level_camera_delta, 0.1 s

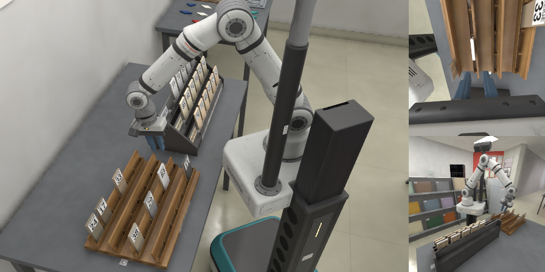R -151 930 911, 20 98 -4, -95 21 24, 22. Base. Camera 1113, 1 69 72, 100 -1 0

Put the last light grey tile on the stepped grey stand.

R502524465499500500500 B500500500
